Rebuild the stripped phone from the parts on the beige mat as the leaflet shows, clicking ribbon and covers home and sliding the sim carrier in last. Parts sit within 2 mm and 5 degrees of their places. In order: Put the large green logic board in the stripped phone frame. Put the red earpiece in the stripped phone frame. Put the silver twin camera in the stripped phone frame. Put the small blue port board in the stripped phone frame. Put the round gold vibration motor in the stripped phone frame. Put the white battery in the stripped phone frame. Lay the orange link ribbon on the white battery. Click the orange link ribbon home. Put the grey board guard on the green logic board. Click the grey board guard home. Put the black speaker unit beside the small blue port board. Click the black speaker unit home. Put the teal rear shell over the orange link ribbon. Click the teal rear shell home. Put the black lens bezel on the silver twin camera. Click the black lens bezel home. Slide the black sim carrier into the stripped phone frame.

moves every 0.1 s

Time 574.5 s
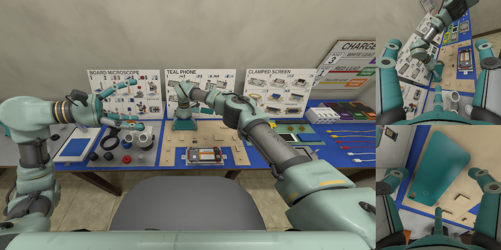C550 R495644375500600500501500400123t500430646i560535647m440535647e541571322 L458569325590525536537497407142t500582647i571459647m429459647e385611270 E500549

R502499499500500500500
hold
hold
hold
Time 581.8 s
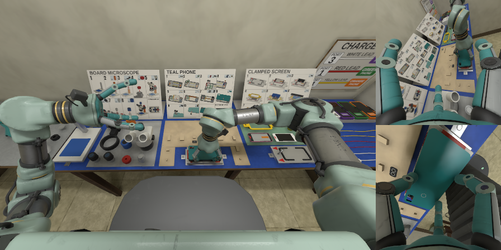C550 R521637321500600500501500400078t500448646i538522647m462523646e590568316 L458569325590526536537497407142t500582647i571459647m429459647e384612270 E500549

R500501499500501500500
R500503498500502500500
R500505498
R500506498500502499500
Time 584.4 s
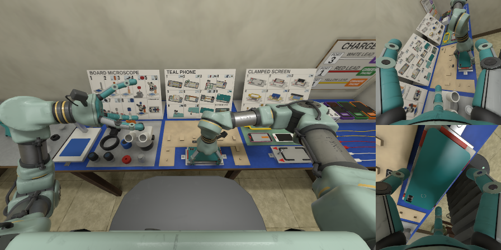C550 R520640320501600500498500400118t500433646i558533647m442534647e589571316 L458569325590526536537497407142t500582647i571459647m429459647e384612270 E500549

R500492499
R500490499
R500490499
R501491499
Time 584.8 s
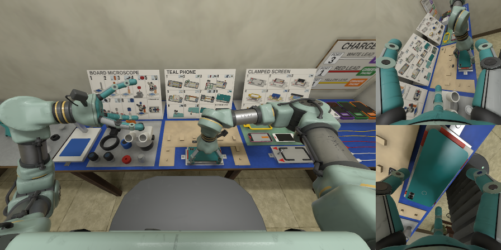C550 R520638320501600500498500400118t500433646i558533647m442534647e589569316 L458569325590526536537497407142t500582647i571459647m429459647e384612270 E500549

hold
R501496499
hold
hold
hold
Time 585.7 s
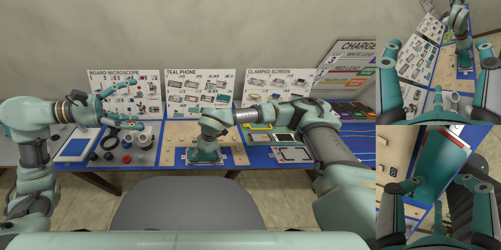C550 R520637320501600500498500400061t500466647i535520648m464521647e589568317 L458569325590526536537497407142t500582647i571459647m429459647e384612270 E500549

Ri484491499m516491499
hold
hold
Rm503498500
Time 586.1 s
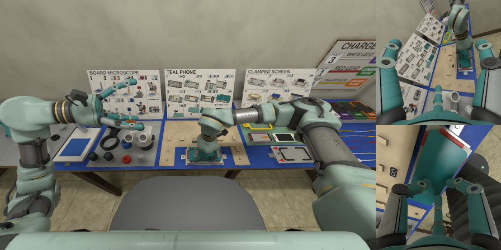C550 R520637320501600500498500400034t500475646i522513647m478513646e589568317 L458569325590526536537497407142t500582647i571459647m429459647e384612270 E500549

Rm502499500
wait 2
R501499507500500501500
R502499514
R502502515
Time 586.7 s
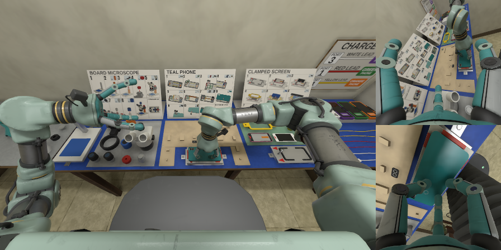C550 R520637322500600500498500400033t500475646i522512647m479512647e589568317 L458569325590526536537497407142t500582647i571459647m429459647e384612270 E500549

R501504511
R501507505
R501508502
R501508500
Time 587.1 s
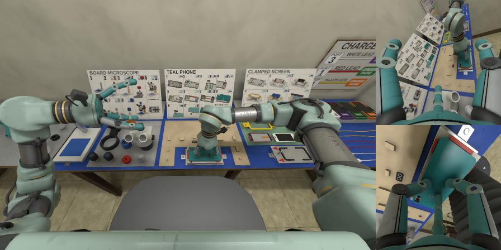C550 R520639325500600500498500400033t500475646i522512647m479512647e589569316 L458569325590526536537497407142t500582647i571459647m429459647e384612270 E500549

R501509499
R500509499
R501512499
R501514499t500500501i499500501
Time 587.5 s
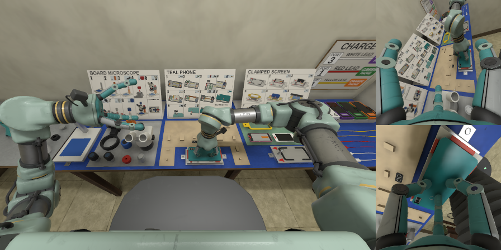C549 R520640326500600500498500400033t500476646i522513646m479513646e589570317 L458569325590526536537497407142t500582647i571459647m429459647e384612271 E500549

R501514499m499499501
R501514499t500499502i498499502m499499502
R501513498t500498502i497498502
R501509498t500497502m498497503
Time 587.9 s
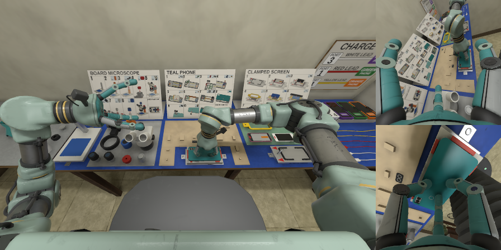C549 R520640327500600501498501400033t500476647i522513647m479513647e589570317 L458569326590525536537497407142t500582647i571459647m429459647e384612271 E500549

R501505498
R501499499
R501494499t500500499i500501499m499501499
R501489499t500501497i500502497m499502497
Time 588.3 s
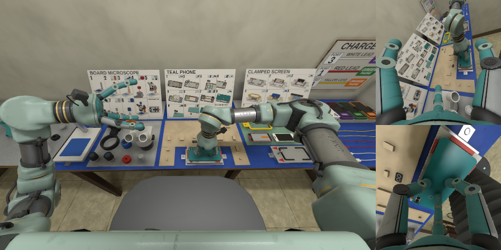C550 R520639326500600499498499400033t500474648i521512648m479512648e589569317 L458569325590526536537497407142t500582647i571459647m429459647e384612271 E500549

R500484499t500501498m499502497
R500482498i501500500m499501500
R501484498t500500501m500500501
hold
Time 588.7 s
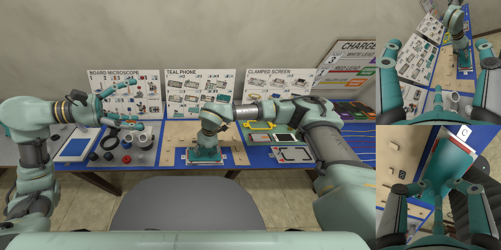C550 R520635325500600500498500400034t500476646i522513646m478513646e589567317 L458569325590526536537497407142t500582647i571459647m429459647e384612270 E500549

R501494499
hold
hold
hold
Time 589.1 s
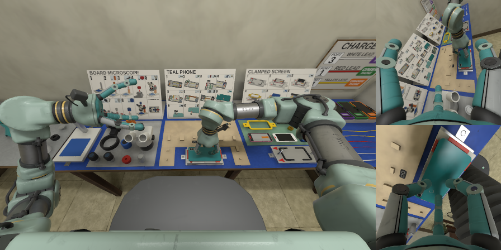C550 R520633325500600500498500400033t500476647i522512646m479513646e590566317 L458569325590526536537497407142t500582647i571459647m429459647e384612270 E500549

R500495503509500505500t500484500i516509500m484509500
R499492508518500510500t500480500m483509500
R498491514526501517500i513508500
R496492519530502521500m494503500
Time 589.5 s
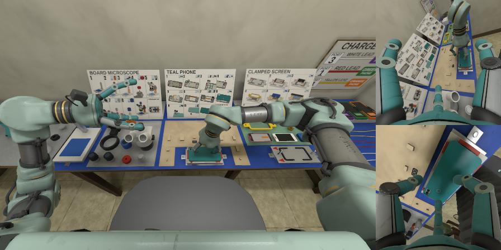C550 R520632329489598519497518402069t500457647i536521647m463521646e594567314 L458569325590525536537497407142t500582647i571459647m429459647e385612270 E500549

R492496530525504518500
R488500540516505511500
R486506542503506496500e470496516
R486511538492507480500e442481531
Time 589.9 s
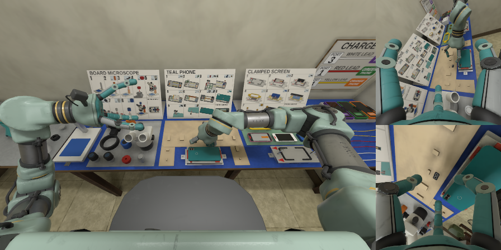C550 R515632342483592534489533406071t500456647i537522647m462522647e597572312 L458569325590526536537497407142t500582647i571459647m429459647e384612271 E500549

R487514530486507469500e417470538
R489515522484507464500e408473533
R492516515486506467500
R494515510490505473500
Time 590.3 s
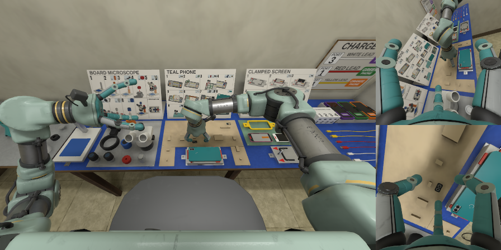C550 R514638348520596518492520402071t500456647i538522647m462522647e572563323 L458569325590525536537497407142t500582647i571459647m429459647e385612270 E500549

R497511505494503482500
hold
hold
hold
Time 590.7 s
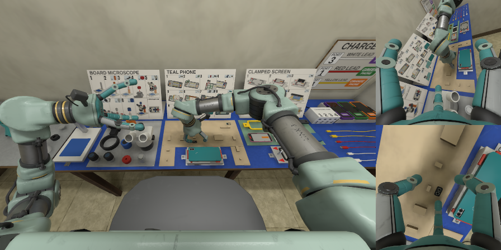C550 R513641349531594514493517402071t500456647i537522647m462522647e560563324 L458569325590526536537497407142t500582647i571459647m429459647e385612270 E500549

hold
hold
R500503499500501501500
R501508499500502501500
R502510499
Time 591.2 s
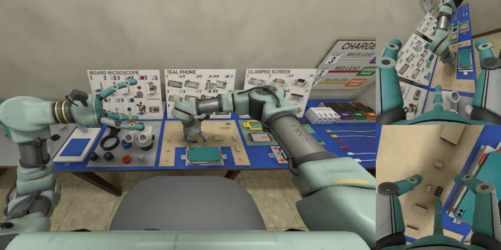C550 R513642349531594514492517402071t500456647i537522647m462522647e560563324 L458569325590526536537497407142t500582647i571459647m429459647e385612270 E500549

R504509500
R507506501
R509503502
R510500503
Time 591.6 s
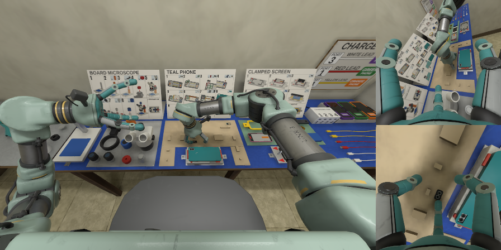C550 R515644350531594513491517402071t500456647i537522647m462522647e561565324 L458569325590526536537497407142t500582647i571459647m429459647e385612270 E500549

R511499503
R511499503
R510499503
R507499502
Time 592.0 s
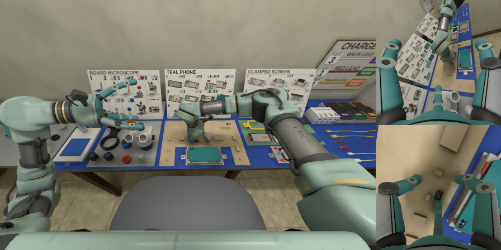C550 R518645351531594513491517402071t500456647i537522647m462522647e563565324 L458569325590526536537497407142t500582647i571459647m429459647e385612270 E500549

hold
hold
hold
hold
hold
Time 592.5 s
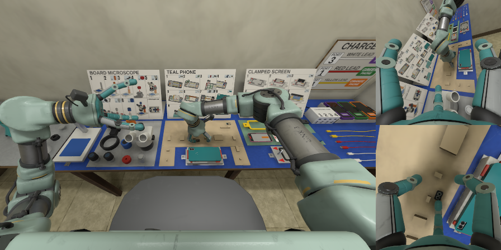C550 R519645352531594513491517402071t500456647i537522647m462522647e564565324 L458569325590526536537497407142t500582647i571459647m429459647e385612270 E500549

R502497499t500507493i493496490m507496490
R501495499t500511489i490494486m510494486
R499492498498499503500t500511488i491495488m509495488
R496490496496497507500t500509492i491495494m509495494
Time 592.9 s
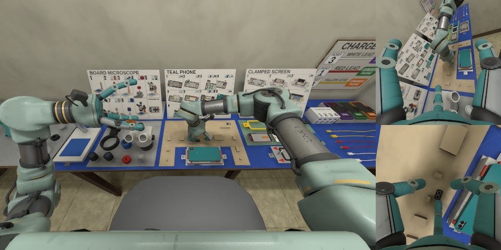C550 R518644352530594513491516402049t500467636i528516634m472516634e564564324 L458569325590526536537497407142t500582647i571459647m429459647e385612270 E500549

R494493495492494515500i496497498m503498498
R493498494489491522500t500504499i495497500m505497500
R494504494489491523500t500503500i497498500m504498500
R495507495491492520500t500496502i497498499m503498499
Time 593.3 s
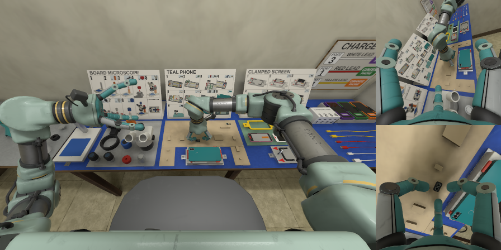C550 R516643350511599505497505400036t500473633i522513633m478513633e573567322 L458569325590526536537497407142t500582647i571459647m429459647e385612270 E500549

R497507496t500508495i486492492m514492492
R498504498497497506500t500505498i496498498m504498498
Rt500510495i492495495m508495495
Rt500499502i507504504m494504504
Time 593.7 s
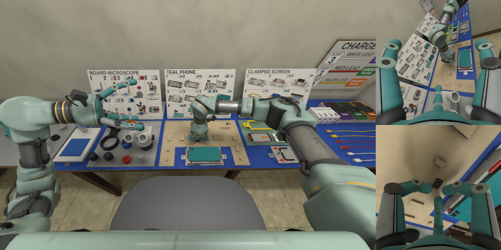C550 R514645349500600500501500400019t500479630i514508629m486508628e576571320 L458569325590526536537497407142t500582647i571459647m429459647e384612270 E500549

hold
hold
hold
hold
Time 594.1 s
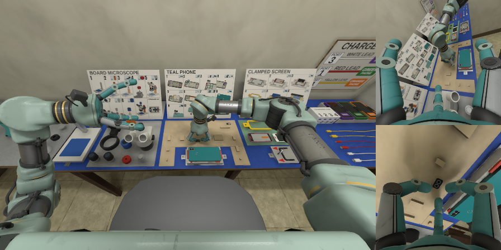C550 R514645349500600500501500400030t500477632i520512632m480512632e577571320 L458569325590526536537497407142t500582647i571459647m429459647e384612270 E500549

R502499499
hold
hold
R501505498500498501500
R501511497500497501500
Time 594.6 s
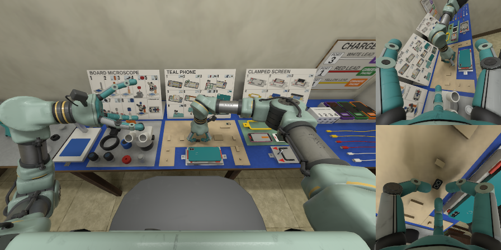C550 R514646349500600500502500400031t500476632i520512632m480512632e577571320 L458569325590526536537497407142t500582647i571459647m429459647e384612270 E500549

R501515497500497501500
R501514498
R500512499
R500510499
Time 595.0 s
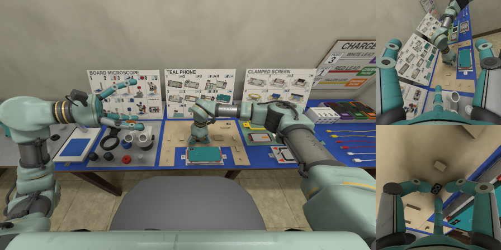C550 R514651349500600500504500400031t500476632i520512632m480512632e577574320 L458569325590526536537497407142t500582647i571459647m429459647e384612270 E500549

R500506499
hold
R501500499
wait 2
R501500500500499500500t500506500i496498500m504497500
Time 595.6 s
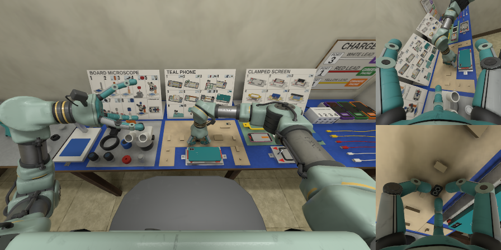C550 R514652349499600500504500400030t500477632i520512632m480512632e576576319 L458569325590526536537497407142t500582647i571459647m429459647e384612270 E500549

R500500500
hold
Rt500503500i496498500m504498500
Rt500503501i496498501m504498501
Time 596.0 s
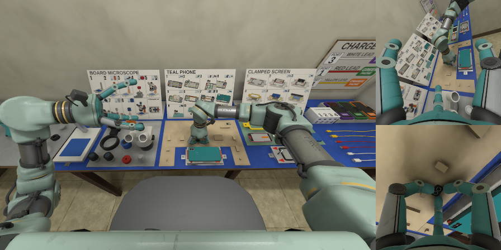C550 R514652349500600500505500400019t500483632i516509632m485509632e576576320 L458569325590526536537497407142t500582647i571459647m429459647e384612270 E500549

Ri496498501
Rt500499499i499499499m501499499
Rt500501498i497498497m503497497
Rt500502497i496497496m504497496
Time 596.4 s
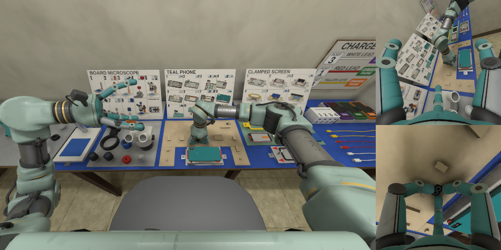C550 R514652349500600500505500400017t500483632i514509632m486508632e576576320 L458569325590526536537497407142t500582647i571459647m429459647e385612270 E500549

Ri497498498m503498498
Rt500502499
R501498498501500500500
R501490497502500501500i499498499
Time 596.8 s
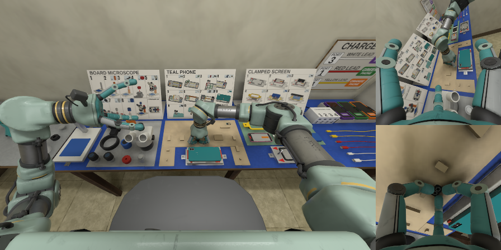C550 R514652349500600500505500400016t500483631i514509631m487508631e576576319 L458569325590526536537497407142t500582647i571459647m429459647e384612270 E500549

R500481495505500503500
R497473489514501509500
R494470479521501515500
R487472465518502516500
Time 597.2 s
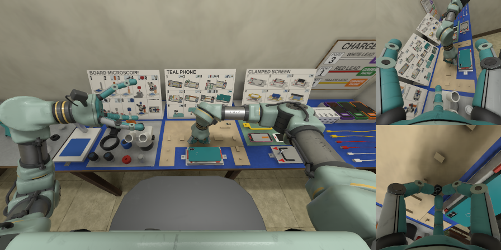C550 R513645345490598515504516401016t500483632i514509631m487508631e583574318 L458569325590525536537497407142t500582647i571459647m429459647e385612270 E500549

R482475456509503511500i499497499m501497499
R480484459493504498500
R482493467482503487500
R487501479480502485500
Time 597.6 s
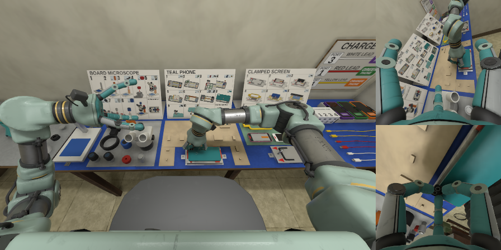C550 R506640334492599510500510401016t500482632i514508631m487508631e582573318 L458569325590526536537497407142t500582647i571459647m429459647e384612270 E500549

R492506487485501488500
R497506493
R500503496
hold
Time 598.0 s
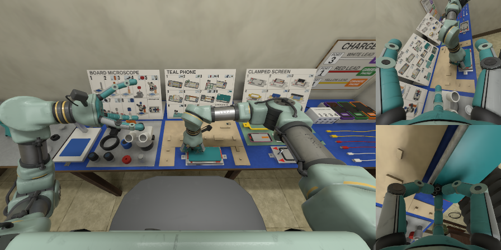C550 R505642331500600500500500400016t500482632i514508631m487508631e574572321 L458569325590526536537497407142t500582647i571459647m429459647e385612270 E500549

Ri500497499m500497499
hold
hold
hold
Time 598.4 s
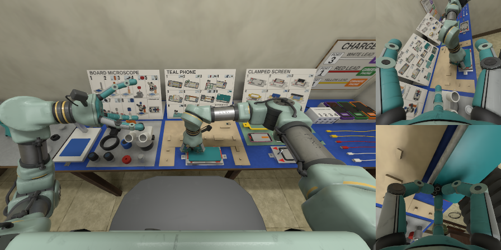C550 R505642331500600500500500400016t500482632i514508631m487508631e574572321 L458569325590526536537497407142t500582647i571459647m429459647e385612270 E500549

R501501498500497500500
R501504498500494500500
R501504498500494500500
hold
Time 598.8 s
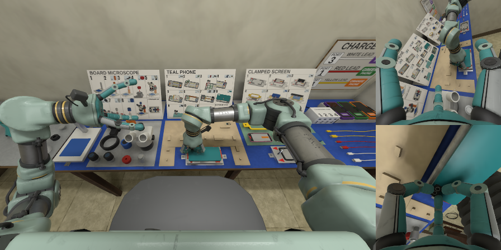C550 R505643331500600500505500400016t500482632i514508631m487508631e574572321 L458569325590526536537497407142t500582647i571459647m429459647e385612270 E500549

hold
hold
R502499499500499501500
hold
hold
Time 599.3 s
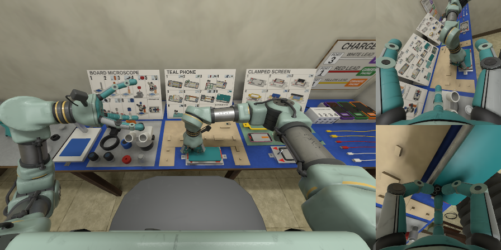C550 R505643331500600500506500400016t500482632i514508631m487508631e574572321 L458569325590526536537497407142t500582647i571459647m429459647e385612270 E500549

R502499499
hold
hold
Rt500502499i500499500m500499500
Rt500501500i500500501m501500500
